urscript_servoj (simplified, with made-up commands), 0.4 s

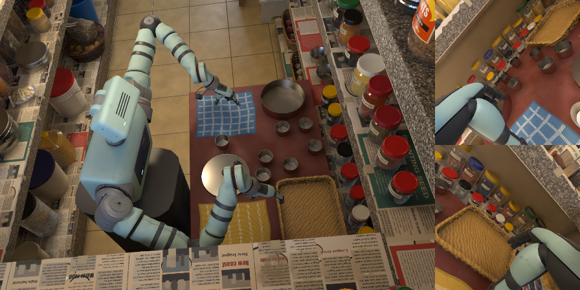R joints 64 29 -25 105 86 -140 101, 550 -110 1042, 0 0 -100, 100 0 0, 81, tips 13 -10 103, 18 89 104, 3 90 105. L joints -51 104 52 139 78 -61 79, 369 338 988, 0 0 -100, -100 0 0, 61, tips 13 11 103, 13 -89 104, 5 -37 67. Torso joints 241. Base. Camera 567 -635 2270, -14 51 -85, 99 10 -11
right: servoj([1.1224, 0.5112, -0.4450, 1.8294, 1.5006, -2.4516, 1.7708])
right: rq_move(0)
right: set_thumb([0.013, -0.010, 0.103])
right: set_index([0.018, 0.089, 0.104])
right: set_middle([0.003, 0.090, 0.105])
left: servoj([-0.8974, 1.8131, 0.9032, 2.4207, 1.3661, -1.0605, 1.3711])
left: rq_move(63)
left: set_thumb([0.013, 0.011, 0.103])
left: set_index([0.013, -0.089, 0.104])
left: set_middle([0.005, -0.037, 0.067])
set_torso([0.241])
set_base([0.000, 0.000, 0.0000])

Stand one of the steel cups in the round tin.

right: servoj([1.1224, 0.5109, -0.4449, 1.8287, 1.4999, -2.4509, 1.7698])
left: servoj([-0.9030, 1.8336, 0.8755, 2.3994, 1.3439, -0.9851, 1.2971])
left: rq_move(88)
left: set_thumb([0.013, 0.003, 0.105])
left: set_index([0.013, -0.080, 0.106])
left: set_middle([0.005, -0.037, 0.062])
